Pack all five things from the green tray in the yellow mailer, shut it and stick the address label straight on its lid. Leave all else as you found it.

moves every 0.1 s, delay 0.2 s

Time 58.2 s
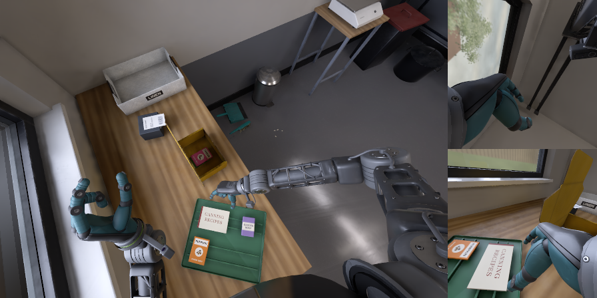C568 R496700266482588456408501539060t515495624i515598625m506543574r490540566e607616282 L448575262516446583558573536025t515481624i516425626m506456574r490460566e463639148 E478568

R472496454499495500500
R476494457499496500500
R481493464500496500500
R487494475
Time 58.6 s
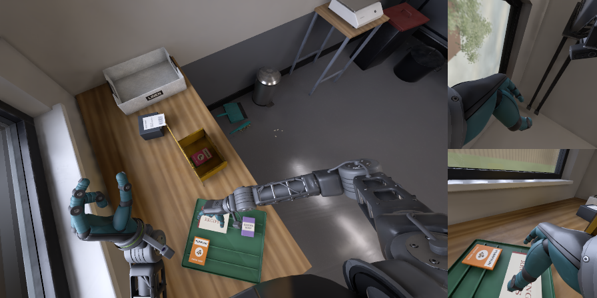C568 R484701246486587453405500530060t515495624i515598625m506543574r490540566e598627276 L448575262516446583558573536025t515481624i516425626m506456574r490460566e463639148 E478568

R492496483500499500500
R496498491
hold
hold
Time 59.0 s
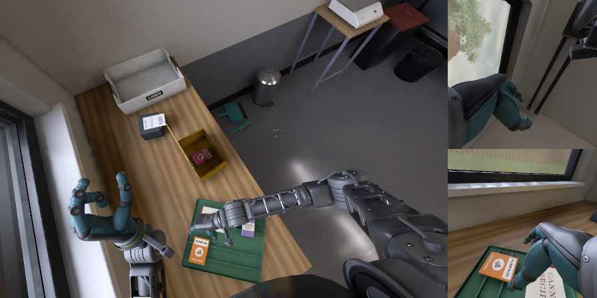C568 R477698233488587452403501526060t515495624i515598625m506543574r490540566e593633271 L448575262516446583558573536025t515481624i516425626m506456574r490460566e463639148 E478568

hold
R499503497500499501500t500503501i500496501
R498507493t500508501i500492501m500500497r500500498
R496512486499498500500t500502500i500497500m500501500r500500501
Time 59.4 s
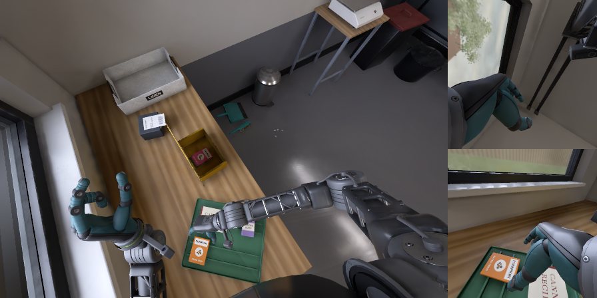C568 R477699233487587452403500526060t515496625i515598625m506543574r490540566e592633270 L448575262516446583558573536025t515481624i516425626m506456574r490460566e463639148 E478568

R494516481t500505501i500496501m500500498r500500499e488508493
R493521477500498500500t500497499i500504499m500500502r500500501
R493524475500498500500t500497499
R494524478500498500500
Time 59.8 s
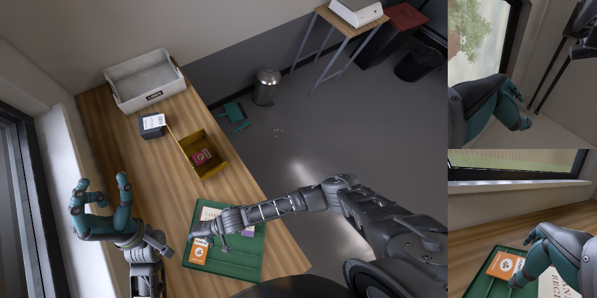C568 R475705225488587451403500523052t515501625i515593626m506544573r490540565e588636267 L448575262516446583558573536025t515481624i516425626m506456574r490460566e463639148 E478568

R495522484500498501500
R497520491
R499516496
R500511499
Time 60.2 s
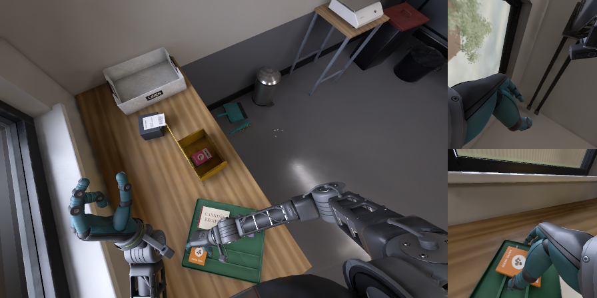C568 R473714218489586451402500521058t515497624i515596625m506544574r490540566e583639263 L448575262516446583558573536025t515481624i516425626m506456574r490460566e463639148 E478568

R500507500
R500503500
hold
hold
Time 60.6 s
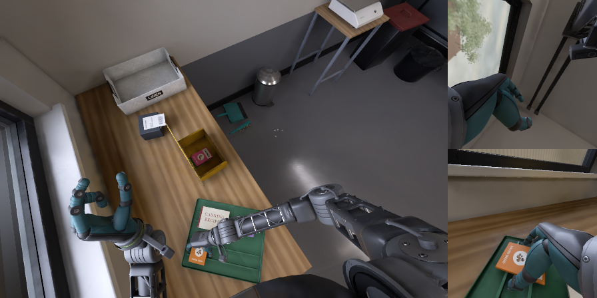C568 R472718218489586451402499521058t515497624i515596625m506544574r490540566e581640261 L448575262516446583558573536025t515481624i516425626m506456574r490460566e463639148 E478568

Rt500506500i500494500
hold
Rt500506500i500494500
Rt500506500i501494500
Rt500506500i501494500
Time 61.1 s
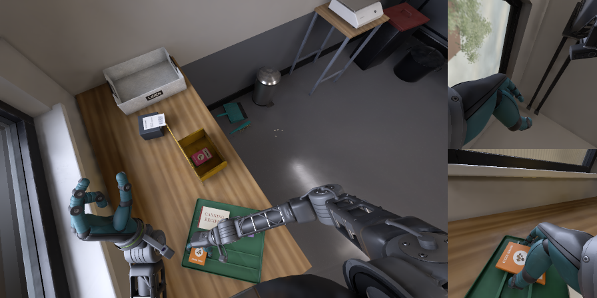C568 R473718218489586451402499521049t515503624i515590625m506544574r490540566e581640261 L448575262516446583558573536025t515481624i516425626m506456574r490460566e463639148 E478568

Rt500506500i500494500
Rt500504500
Rt500508500i500492500m500500497r500500497
R500498500
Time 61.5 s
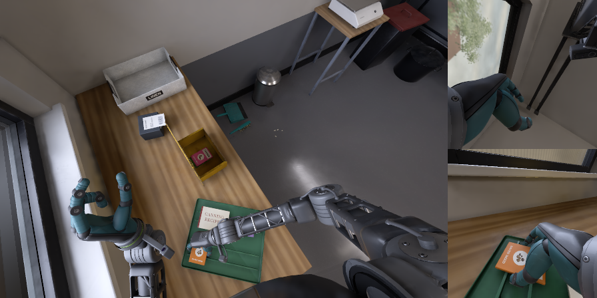C568 R473718218489586451402499521045t515506624i515587625m506544574r490540566e581640261 L448575262516446583558573536025t515481624i516425626m506456574r490460566e463639148 E478568

R500496500t501509500i501491500m500500497r500500497
R500490500m500500497r500500497
R500481500m500500497
R500473500t500509500m500500497r500500497
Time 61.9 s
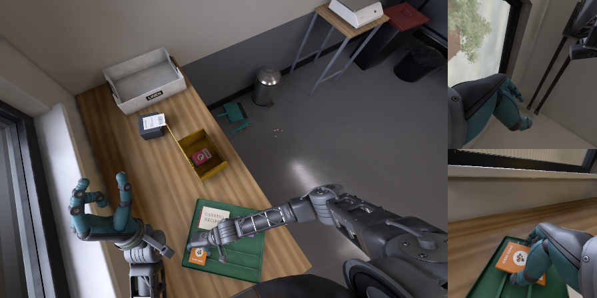C568 R473716218489586451402499521044t515506624i515586625m506544571r490540562e582640261 L448575262516446583558573536025t515481624i516425626m506456574r490460566e463639148 E478568

R499468500m500500497r500501497
R500470500
R500478500m500500497
R500487500m500501498r500501499
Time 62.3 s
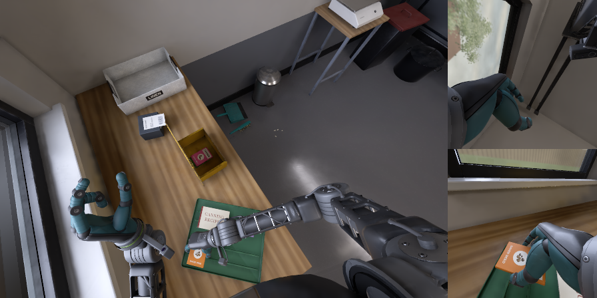C568 R473704218489586451402499521044t515506624i515586625m506544567r490541558e586639263 L448575262516446583558573536025t515481624i516425626m506456574r490460566e463639148 E478568

hold
R500499500
hold
hold
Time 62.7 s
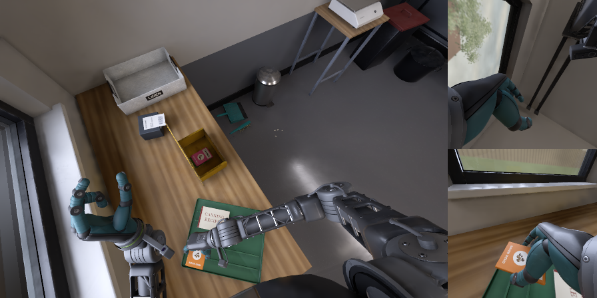C568 R473700218489586451402499521044t515506624i515586625m506545565r490542557e587638263 L448575262516446583558573536025t515481624i516425626m506456574r490460566e463639148 E478568

hold
hold
R500500499
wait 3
R502497505500501500500
R506494511500503499500
R511490520501505499500
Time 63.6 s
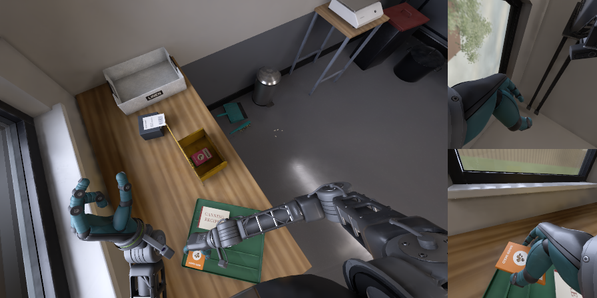C568 R473700218489586451402499521044t515506624i515586625m506545565r490542557e587638263 L448575262516446583558573536025t515481624i516425626m506456574r490460566e463639148 E478568

R515487526501507500500e522489507
R520484535501509500500
R524483541501510499500t502509500
R527485542501510499500
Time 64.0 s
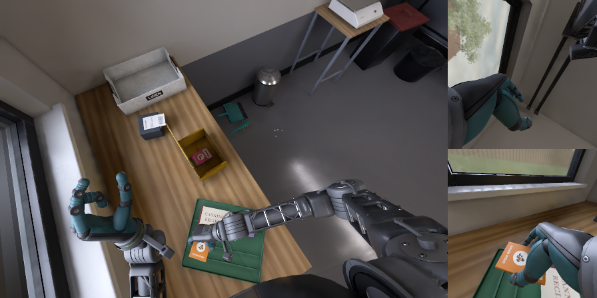C568 R479695229485587453405500531044t515506624i515586625m506545565r490542557e596634266 L448575262516447583558573536025t515481624i516425626m506456574r490460566e463639148 E478568

R529488543501510499500
R529491544501510499500
R529493545501509499500
R526495545501509500500
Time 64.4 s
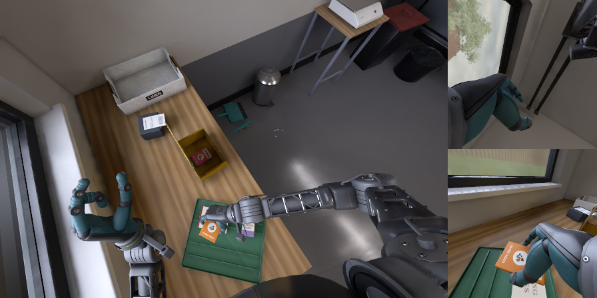C568 R491690248479588457411501545044t516506624i515586625m506545565r490542557e610625268 L448576262516447583558573536025t515481624i516425626m506456574r490460566e463639148 E478568

R524496547501509500500t499509500
R520499548501509499500
R516500550501509499500
R509502551501509499500e502488511
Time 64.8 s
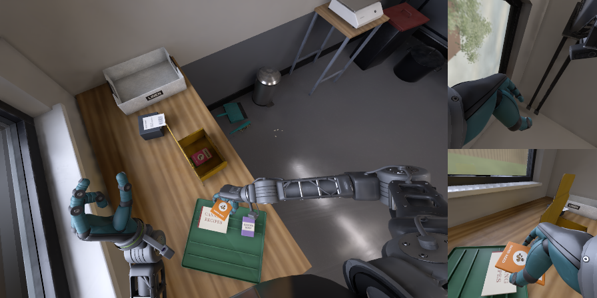C568 R500688265475589461416501555044t516506624i515586625m506545565r490542557e618617271 L448576262516447583558573536025t515481624i516425626m506456574r490460566e463639148 E478568

R502503551501510499500e495494512
R494503551501510499500
R487504549501509500500
R480505547502508500500
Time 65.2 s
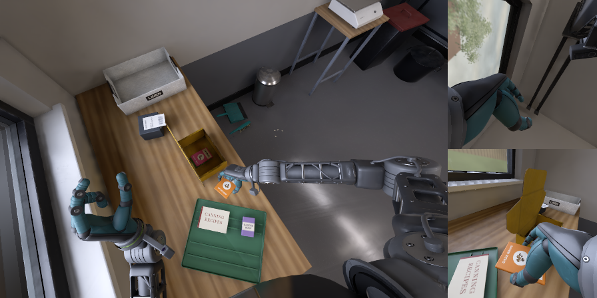C568 R502689290471589466426501567044t515506624i515586625m506545565r490542557e618612276 L448576262516446583558573536025t515481624i516425626m506456574r490460566e463639148 E478568

R474505545502508499500
R469504542501508499500
R466504540501508499500
R464505536501508499500
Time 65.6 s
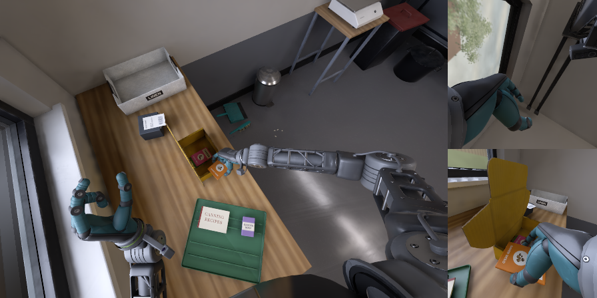C568 R491691309468590471434501575044t515506624i515586625m506545565r490542557e606618281 L448576262516446583558573536025t515481624i516425626m506456574r490460566e463639148 E478568

R464507532501507500500e459512509
R468512526501505500500
R473518520501504499500
R480526512501503500500
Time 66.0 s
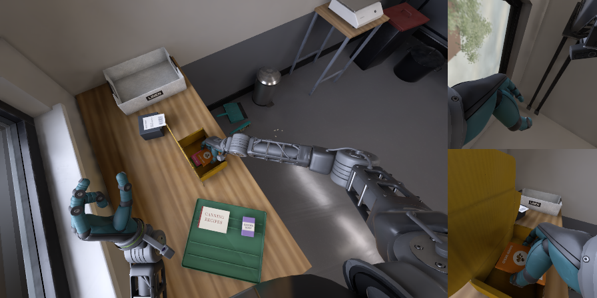C568 R476694323466590475442501581044t515506624i515586625m506545565r490542557e589623285 L448576262516446583558573536025t515481624i516425626m506456574r490460566e463639148 E478568

R486531507t502508500i500491500
R493534503
R494532501
R497527500
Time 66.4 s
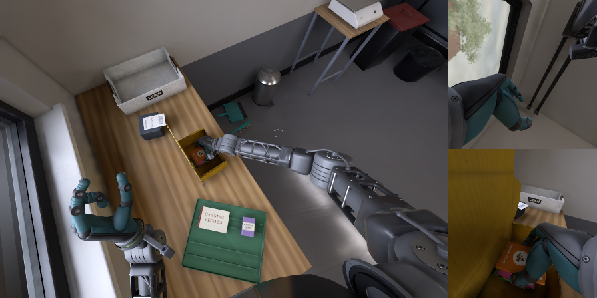C568 R469707327465591476444500583044t516506624i515586625m506545565r490542557e576627284 L448576262516446583558573536025t515481624i516425626m506456574r490460566e463639148 E478568

R498520500t499509500
R500512501
R500507501t499506500i500494500
Rt500502500i500498500
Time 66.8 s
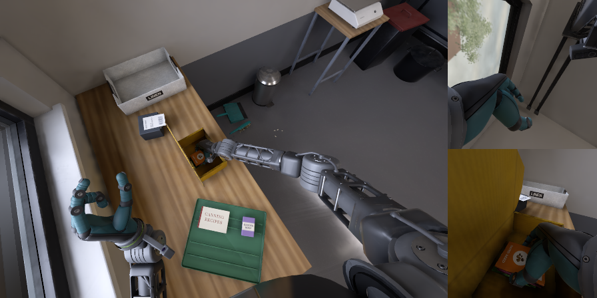C568 R468716327465591476444500583044t516506624i515586625m506545565r490542557e570629282 L448576262516446583558573536025t515481624i516425626m506456574r490460566e463639148 E478568

R499501500t501499500i500501500
Rt501497500i500503500
Rt501495500i500505500
Rt500493500i501508500m500499504r500499504
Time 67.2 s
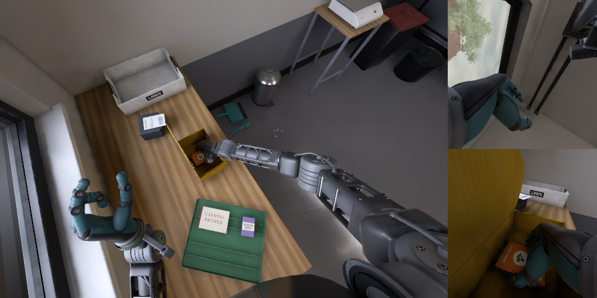C568 R468717327465591476444500583046t516505624i514588625m506545565r490542557e569629282 L448576262516446583558573536025t515481624i516425626m506456574r490460566e463639148 E478568

Rt499496500i500505500m500500506r500499505
Rm500500506r500498506
R501499500m500500505r500499505
R501496500m500499504
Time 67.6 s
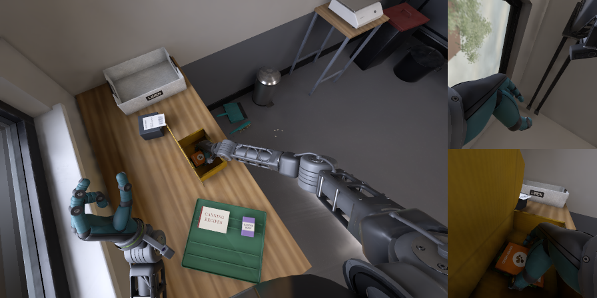C568 R468717327465591476444500583056t516499624i515595625m506544570r490541562e569629282 L448576262516446583558573536025t515481624i516425626m506456574r490460566e463639148 E478568

R501491500
R501482500
R504474499e519494505
R508466498501498500500e526491508
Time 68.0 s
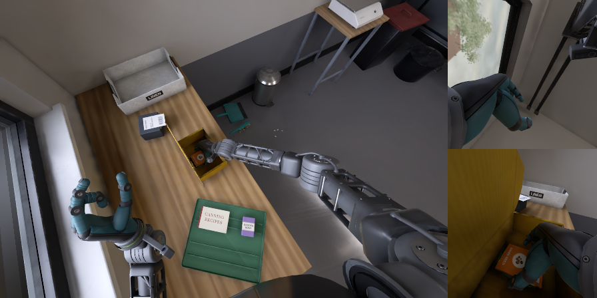C568 R469713327465591476444500583055t515499624i514595625m506543574r490540565e572628282 L448576262516446583558573536025t515481624i516425626m506456574r490460566e463639148 E478568

R511462497502496500500e530487509
R516464493504491501500e532483510
R519470489506485501500e533478512
R523478486508479502500
